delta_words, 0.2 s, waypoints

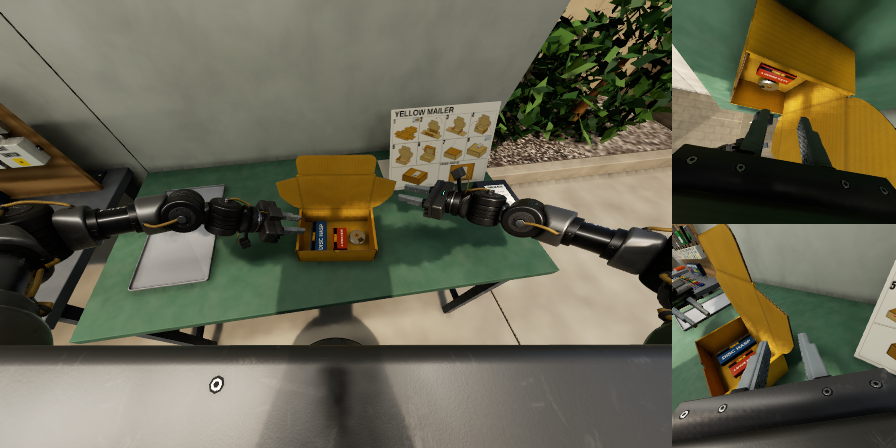R 210 508 455, -79 31 53, 56 -1 83, 36. L -113 556 373, 73 61 30, -34 -6 94, 36. Base. Head 0 56. Camera 699, 0 83 56, 100 0 0

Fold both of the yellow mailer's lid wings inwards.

R right 0 L left 66 up 16 away 8 tipaway 3 ccw 6 tipright 10 B500500500
